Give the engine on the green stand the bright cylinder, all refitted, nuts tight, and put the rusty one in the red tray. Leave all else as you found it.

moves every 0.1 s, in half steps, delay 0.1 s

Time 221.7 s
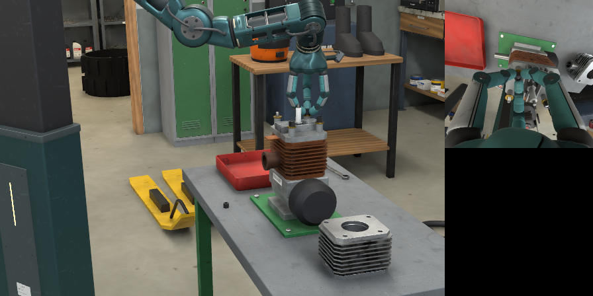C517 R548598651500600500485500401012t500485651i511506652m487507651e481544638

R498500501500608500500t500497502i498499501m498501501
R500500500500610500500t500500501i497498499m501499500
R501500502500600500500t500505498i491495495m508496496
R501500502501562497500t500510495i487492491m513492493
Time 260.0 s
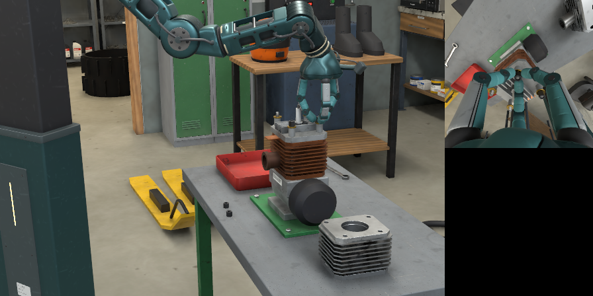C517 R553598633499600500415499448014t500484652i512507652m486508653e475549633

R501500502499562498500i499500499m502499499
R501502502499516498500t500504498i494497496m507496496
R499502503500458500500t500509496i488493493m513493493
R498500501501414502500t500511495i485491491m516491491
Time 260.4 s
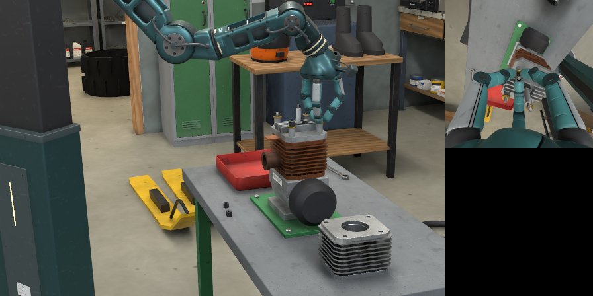C517 R553599633500600500403500477010t500486651i511506652m488507652e471553636

R500500500501394502500t500508496
R502500499500390500500t500506497i489494493m510494494
R502498499502390499500t500502499i496498498m504498498
R500498500502406499500t500499500i501500500m499500500
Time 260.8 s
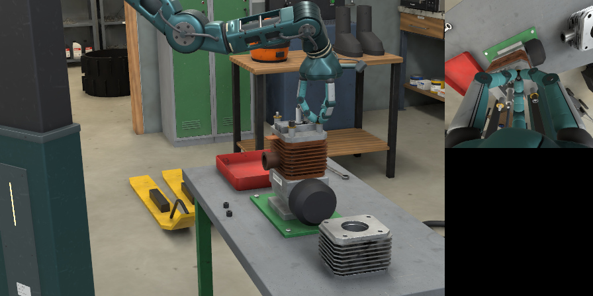C517 R553599633500600499448499415008t500487650i510506652m489507652e478546631

R500500500502484499500t500498500i501501500
R500500500500566500500t500498500i502501500m499501500
R497500499500602500500t500498500
R498498501500608500500t500497501i498499500
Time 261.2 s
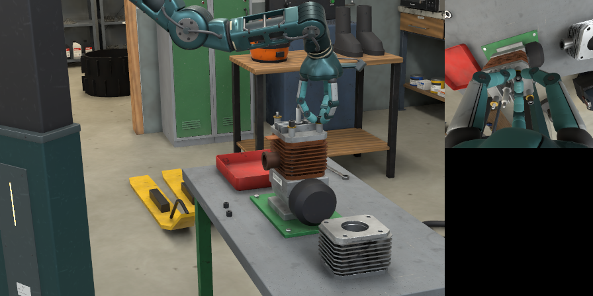C517 R553599633500600500443500418013t500485651i512507652m486508652e480544630

R499500503500608500500i496498500
R501500502500600500500t500497501
R503500501500562500500t500501500i497498498m503498499
R501500502500514500500t500506498i492495495m509495496
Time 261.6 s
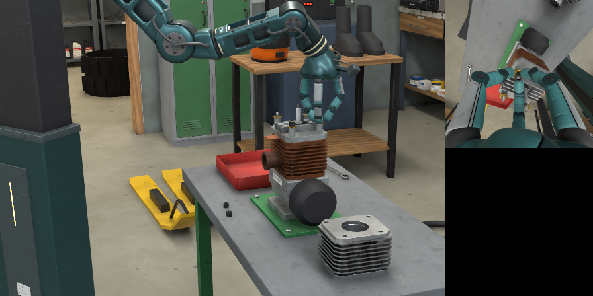C517 R553598633500600501402500479015t500482652i511506653m486508652e472553636

R499500503500458500500t500511495i487492491m514492492
R500500500500414500500i486492491m514492492
R502500499500394500500
R502498499500392500500t500504498i490494494m509495495
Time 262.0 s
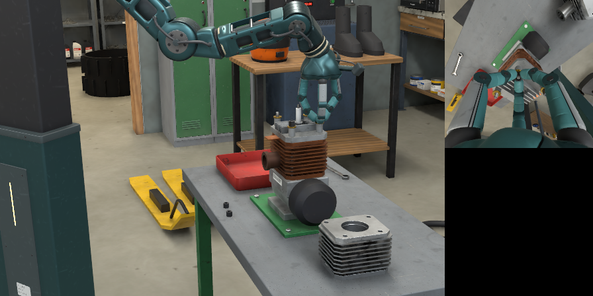C517 R553599633499600500418500443008t500487650i510506652m489506651e473551634

R500498500500390500500t500501499i497498498m503498498
R500498500502404499500t500499500i501500500m499500500
R500498500502482499500t500499500i501501500
R500500500500564500500t500499500m499500500
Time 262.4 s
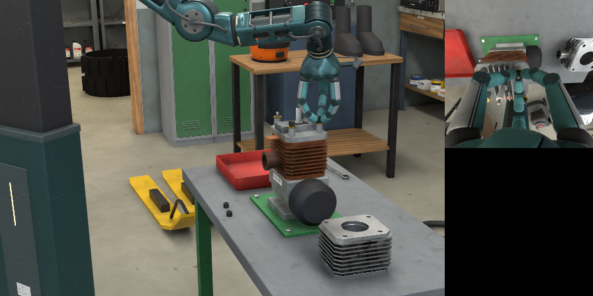C517 R553598633500600500473500404011t500486650i511506652m487507652e483540629

R498500501501602502500
R498498501500610500500t500495503i499499501m499501501
R498500501500608500500t500495502i501500500
R499502503500600500500t500501499i495497497m506497497
